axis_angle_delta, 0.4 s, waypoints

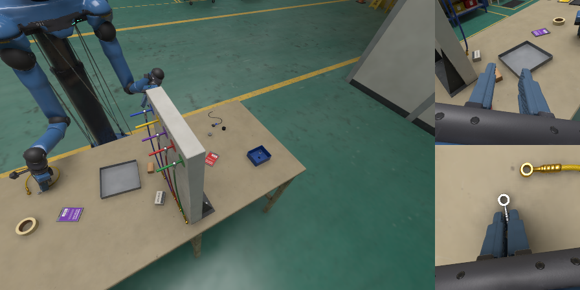R 352 -513 18, -1 -35 -94, -100 3 0, 9. L 492 100 270, 43 -85 -30, -89 -34 -32, 34. Base. Camera 1290 -397 1022, -32 54 -78, 80 60 8

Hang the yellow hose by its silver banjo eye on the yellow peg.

right position: 1.8 -0.8 5.7; rotation: 0.13 -0.91 -0.39 8.6; gripper: 0.0
left position: 0.0 0.0 0.0
base: 0.0 0.0 0.0
